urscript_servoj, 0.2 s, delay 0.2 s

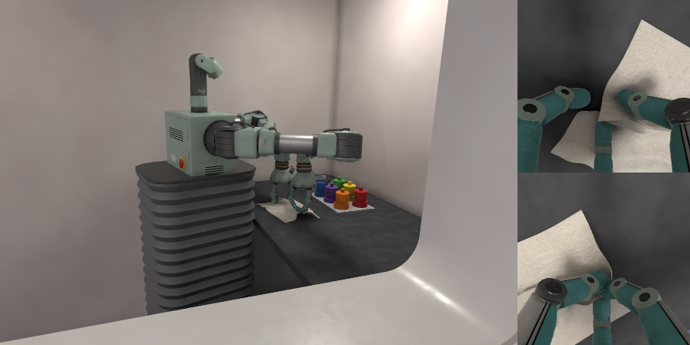R joints 91 46 -104 132 -130 104 33, 362 -217 920, -2 -11 -99, -94 -34 6, 6, tips 0 -4 145, -6 5 144, -19 9 142. L joints 93 7 -108 110 -122 94 35, 388 -6 896, 2 11 -99, 78 -63 -5, 32, tips 0 24 146, 21 -12 146, -21 -12 147. Torso joints 388. Base. Camera -479 -1257 1396, 50 83 -24, 86 -52 1
servoj([1.5921, 0.8085, -1.8142, 2.2970, -2.2700, 1.8136, 0.5790]) # right
rq_move(244) # right
set_thumb([0.000, -0.004, 0.145]) # right
set_index([-0.006, 0.005, 0.144]) # right
set_middle([-0.019, 0.009, 0.142]) # right
servoj([1.6163, 0.1269, -1.8894, 1.9121, -2.1246, 1.6355, 0.6190]) # left
rq_move(198) # left
set_thumb([0.000, 0.024, 0.146]) # left
set_index([0.021, -0.012, 0.146]) # left
set_middle([-0.021, -0.012, 0.147]) # left
set_torso([0.388])
set_base([0.000, 0.000, 0.0000])

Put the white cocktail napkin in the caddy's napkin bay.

servoj([1.5921, 0.8083, -1.8142, 2.2957, -2.2695, 1.8131, 0.5775]) # right
rq_move(226) # right
set_thumb([0.000, 0.016, 0.132]) # right
set_index([-0.025, -0.015, 0.124]) # right
set_middle([-0.004, 0.002, 0.135]) # right
servoj([1.6139, 0.1233, -1.8909, 1.9072, -2.1256, 1.6346, 0.6189]) # left
rq_move(214) # left
set_thumb([0.000, 0.020, 0.146]) # left
set_index([0.017, -0.010, 0.146]) # left
set_middle([-0.017, -0.010, 0.146]) # left
set_base([0.000, 0.000, -0.0005])
